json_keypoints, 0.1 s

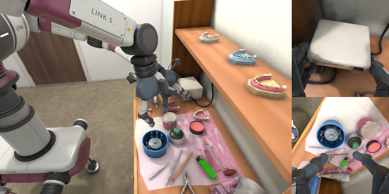R 679 -157 136, 18 -11 -98, 64 76 3, 48, tips 0 -34 145, 23 103 129, 0 32 147, -23 103 129. L 810 118 46, 71 20 -67, 27 -96 0, 109, tips 0 61 146, 23 -64 147, 0 -66 147, -23 -56 148. Camera 661 -511 485, -4 79 -61, 100 0 -6
{"right": {"points": [656.6, -143.4, 253.6, 656.7, -182.6, 135.2, 700.4, -130.8, 137.5], "thumb": [0.0, -33.5, 144.9], "index": [23.0, 102.6, 128.9], "middle": [0.0, 32.0, 147.0], "ring": [-23.0, 102.6, 128.9]}, "left": {"points": [724.7, 93.9, 126.7, 827.9, 56.5, 46.1, 792.6, 180.2, 46.3], "thumb": [0.0, 60.6, 146.1], "index": [23.0, -64.3, 147.3], "middle": [0.0, -65.8, 147.0], "ring": [-23.0, -56.3, 148.1]}}

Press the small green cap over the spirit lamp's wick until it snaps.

{"right": {"points": [656.5, -143.4, 253.6, 656.7, -182.5, 135.2, 700.2, -130.9, 137.5], "thumb": [0.0, -32.8, 145.2], "index": [23.0, 101.8, 129.4], "middle": [0.0, 31.9, 147.1], "ring": [-23.0, 101.8, 129.4]}, "left": {"points": [722.9, 93.5, 127.3, 827.3, 53.4, 47.1, 790.5, 182.9, 47.4], "thumb": [0.0, 62.7, 146.2], "index": [23.0, -68.3, 147.2], "middle": [0.0, -69.8, 147.0], "ring": [-23.0, -61.3, 148.0]}}
